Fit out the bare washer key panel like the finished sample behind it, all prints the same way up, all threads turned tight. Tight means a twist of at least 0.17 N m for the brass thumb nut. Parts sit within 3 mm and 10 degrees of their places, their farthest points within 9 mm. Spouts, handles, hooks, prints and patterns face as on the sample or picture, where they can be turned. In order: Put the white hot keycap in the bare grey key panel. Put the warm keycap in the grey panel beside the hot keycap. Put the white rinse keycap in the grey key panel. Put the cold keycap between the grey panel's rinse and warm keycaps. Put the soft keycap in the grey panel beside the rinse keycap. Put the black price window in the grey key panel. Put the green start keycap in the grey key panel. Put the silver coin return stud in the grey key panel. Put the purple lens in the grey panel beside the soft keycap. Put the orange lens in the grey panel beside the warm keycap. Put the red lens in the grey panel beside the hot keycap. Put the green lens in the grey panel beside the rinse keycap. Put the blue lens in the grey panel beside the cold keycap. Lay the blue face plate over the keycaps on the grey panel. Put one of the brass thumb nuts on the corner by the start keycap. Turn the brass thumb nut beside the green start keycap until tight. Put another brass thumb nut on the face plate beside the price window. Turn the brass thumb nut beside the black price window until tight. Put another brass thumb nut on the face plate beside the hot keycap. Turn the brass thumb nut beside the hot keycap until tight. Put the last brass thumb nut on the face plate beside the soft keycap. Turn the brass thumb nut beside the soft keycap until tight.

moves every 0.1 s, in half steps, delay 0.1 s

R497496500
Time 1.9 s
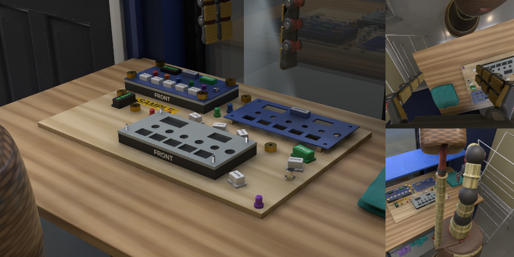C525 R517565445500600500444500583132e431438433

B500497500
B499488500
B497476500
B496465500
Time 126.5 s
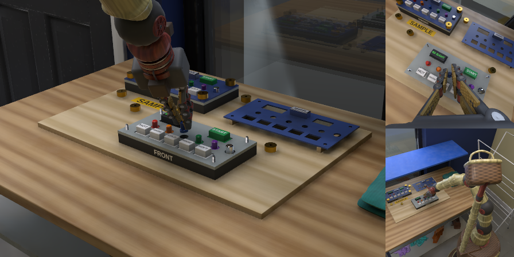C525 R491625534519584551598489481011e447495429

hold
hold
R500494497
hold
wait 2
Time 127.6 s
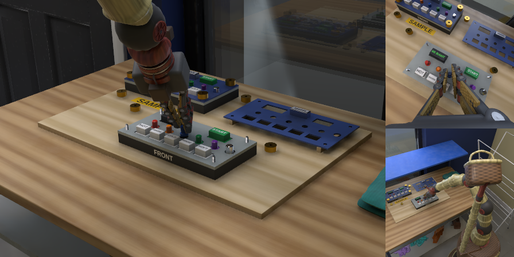C525 R491628535519584551598489481011e448497430

R496500498501500502500
R496500498504500505500
R500500497507500508500e506516495
R503500495508500509500
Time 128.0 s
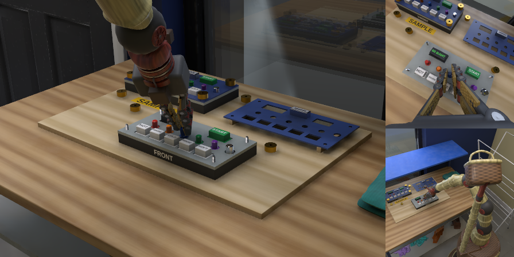C525 R490629534518583552598491481011e448498429

R503502495508500509500
R502498496507500505500
hold
hold
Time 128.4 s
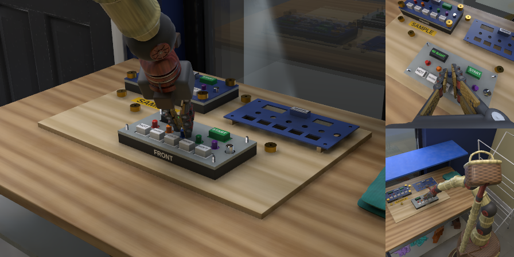C525 R491629534514582556598497481011e448502426

hold
hold
R500498497501500502500
R500496497501500502510
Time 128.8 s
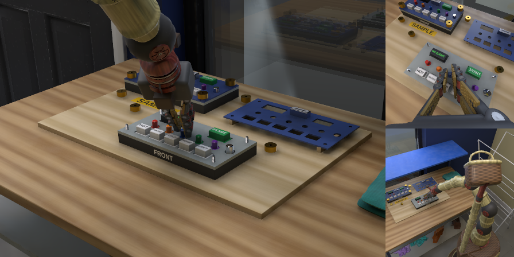C525 R491629534514582556598497481011e448502426

R499496496500500500506
hold
hold
hold
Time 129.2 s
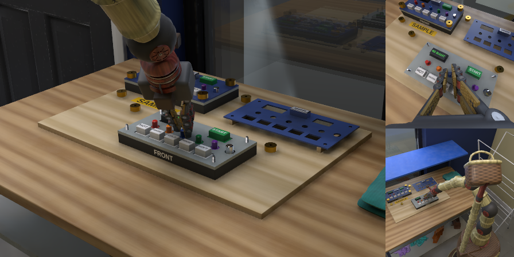C525 R491629534513582556598497481013e448502426

hold
R500496497
R502488499
R506480500499494496500
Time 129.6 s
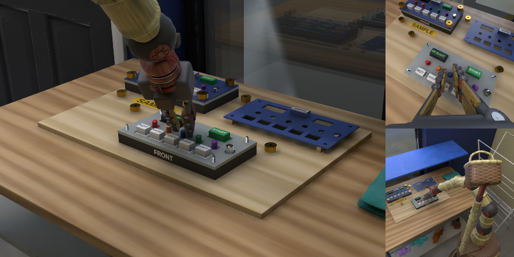C525 R491629534513582556598497481017e448501426

R528470511493472477500
R554468520486446456540
R577474531480426440500
R584486533477418433500
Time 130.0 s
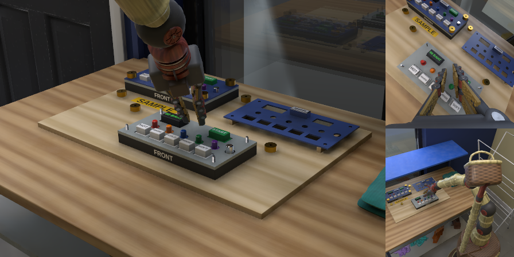C525 R500624538517582554595472514017e451501428

R585492535475414432500
R588494535474414430500
R588494535470414431500
R585496535468412432500
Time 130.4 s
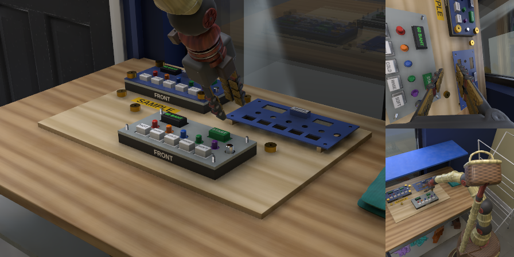C525 R518624546524583551548444568043e458506436

R588494535467412434500
R587496533465414435500
R585496535462414435500
R585500535461414436500
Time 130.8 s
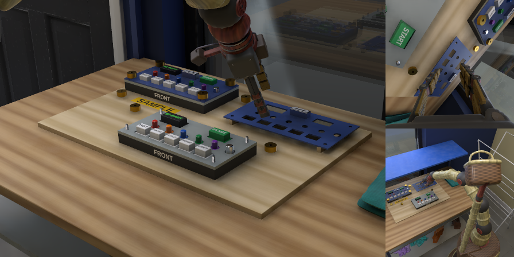C525 R535624554531582547474460588057e465514444

R584504533460418439500
R576510530464426446500
R548514519477450464500
R522514507490476482500
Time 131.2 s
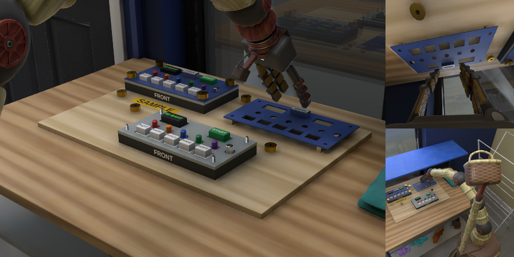C525 R550626560537581545426497567057e472522451

R502508499
hold
R497496497
hold
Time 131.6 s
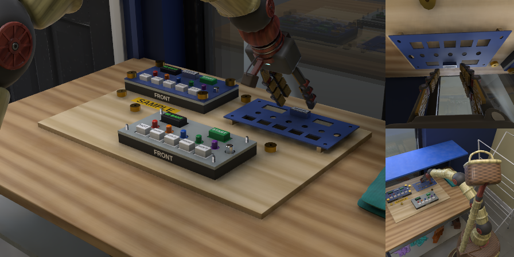C525 R550628561538581545424500565057e473523451

hold
hold
R507510505
R513522512
R515526514
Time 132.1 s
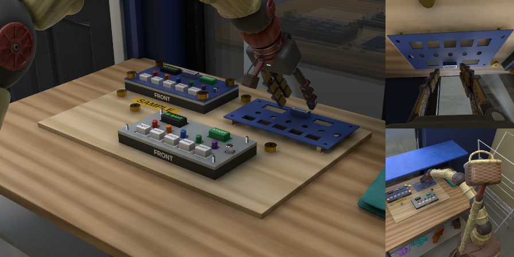C525 R552630562538581545424500565057e474526453

R509516508
R504502502
hold
hold
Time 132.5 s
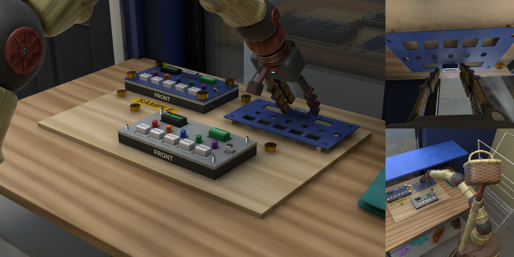C525 R553633563538581545424500565057e475528454

R497496497499500498477
hold
R499496498500500500500
hold
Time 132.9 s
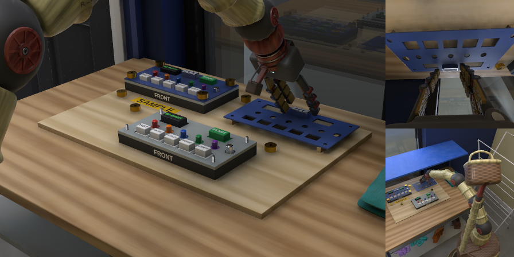C525 R553633563539581544424500565057e475528454

hold
hold
hold
hold
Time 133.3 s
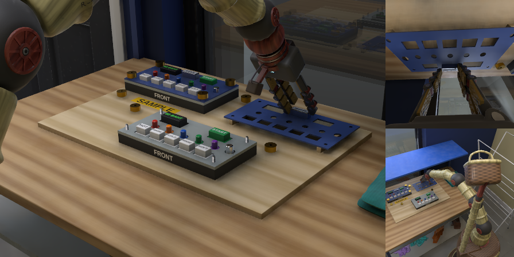C525 R553633564538581545424500565043e475528454

hold
hold
R499494496
R499486496
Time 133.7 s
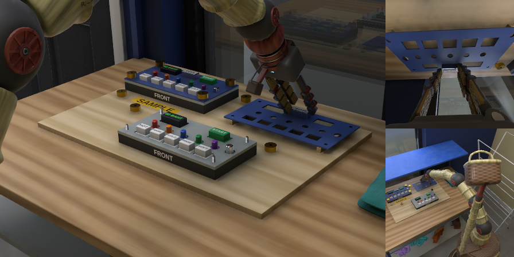C525 R553633563538581545424500565043e475528454

R493474492
R473458481
R446450465
R424452449
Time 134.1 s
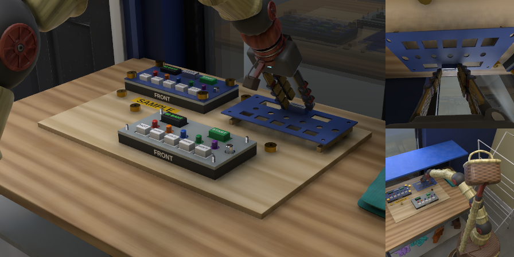C525 R548627560539581545424500565043e471522450

R413460443
R409468441498502501500
R408472439
R408474442
